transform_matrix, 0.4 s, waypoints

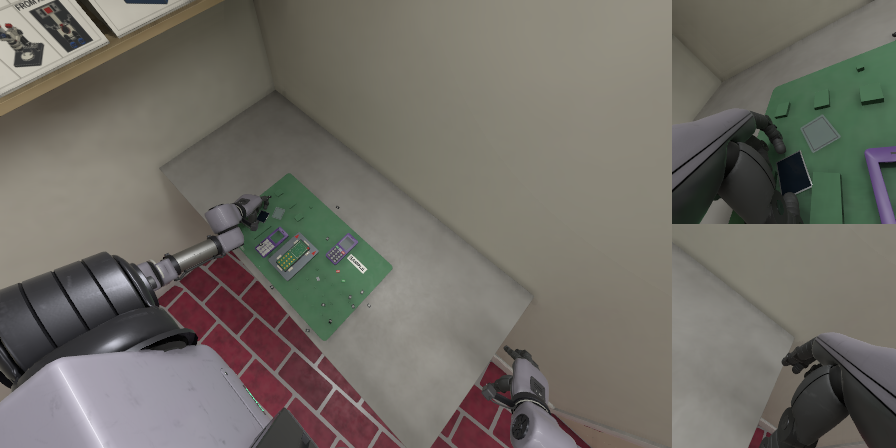R 428 -319 131, 0 0 -100, 100 0 0, 96, tips 15 -12 123, 26 105 124, 5 106 125, -16 106 122, -40 102 103. L 290 515 8, 3 -4 -100, -87 -50 0, 29, tips 15 -16 108, 24 -77 110, 5 -43 74, -11 -40 66, -27 -37 60. Base. Head 45 68. Camera 201 40 889, 27 27 -92, 70 -71 0
right matrix: 0.001 1.000 -0.003 0.428 1.000 -0.001 -0.002 -0.319 -0.002 -0.003 -1.000 0.131; gripper: 0.096; thumb: 0.015 -0.012 0.123; index: 0.026 0.105 0.124; middle: 0.005 0.106 0.125; ring: -0.016 0.106 0.122; little: -0.040 0.102 0.103
left matrix: 0.496 -0.868 0.027 0.290 -0.867 -0.496 -0.043 0.515 0.051 -0.002 -0.999 0.008; gripper: 0.029; thumb: 0.015 -0.016 0.108; index: 0.024 -0.077 0.110; middle: 0.005 -0.043 0.074; ring: -0.011 -0.040 0.066; little: -0.027 -0.037 0.060
base: 0.000 0.000 0.000
head: 0.777 1.181

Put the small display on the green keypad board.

left matrix: 0.496 -0.868 0.026 0.289 -0.867 -0.497 -0.042 0.515 0.050 -0.002 -0.999 0.005; gripper: 0.027; thumb: 0.015 -0.019 0.109; index: 0.024 -0.073 0.110
